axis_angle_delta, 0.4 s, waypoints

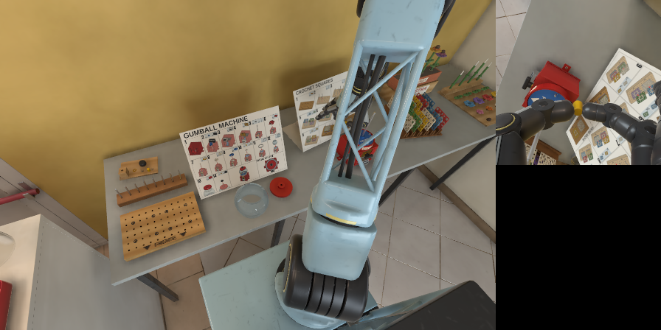R 535 -470 237, 8 -11 -99, 87 50 1, 8, tips 0 -17 158, 30 105 171, 0 14 160, -30 105 171. Base. Camera 9 175 921, 56 -23 -80, -38 -93 0

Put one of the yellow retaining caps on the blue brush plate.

position: -1.2 -7.0 -5.6; rotation: -0.77 -0.63 -0.12 0.6; gripper: 0.0; thumb: 0.0 0.2 -0.1; index: 0.0 0.0 -0.1; middle: 0.0 -0.3 -0.2; ring: 0.0 0.0 0.0
base: 0.0 0.0 0.0
